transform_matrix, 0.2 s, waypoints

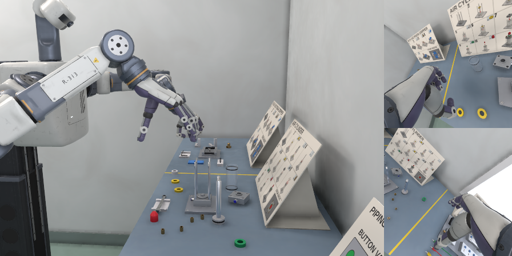R 500 -371 337, 0 0 -100, 99 17 0, 96, tips 15 -12 123, 21 106 124, 4 106 125, -13 107 122, -28 104 102. L 501 176 202, 0 0 -100, -79 -61 0, 27, tips 16 -17 107, 16 -76 108, 6 -44 75, -10 -40 66, -21 -39 60. Base. Camera 629 -1146 517, -9 98 -20, 100 9 -1
right matrix: -0.172 0.985 -0.001 0.500 0.985 0.172 0.002 -0.371 0.002 0.000 -1.000 0.337; gripper: 0.096; thumb: 0.015 -0.012 0.123; index: 0.021 0.106 0.124; middle: 0.004 0.106 0.125; ring: -0.013 0.107 0.122; little: -0.028 0.104 0.102
left matrix: 0.614 -0.789 -0.001 0.501 -0.789 -0.614 0.002 0.176 -0.003 -0.001 -1.000 0.202; gripper: 0.027; thumb: 0.016 -0.017 0.107; index: 0.016 -0.076 0.108; middle: 0.006 -0.044 0.075; ring: -0.010 -0.040 0.066; little: -0.021 -0.039 0.060
base: 0.000 0.000 0.000

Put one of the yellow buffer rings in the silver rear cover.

right matrix: -0.172 0.985 0.000 0.500 0.985 0.172 0.002 -0.371 0.002 0.000 -1.000 0.337
left matrix: 0.724 -0.690 -0.005 0.485 -0.690 -0.724 -0.006 0.159 0.000 0.008 -1.000 0.144; gripper: 0.028; index: 0.016 -0.077 0.108; ring: -0.010 -0.040 0.067
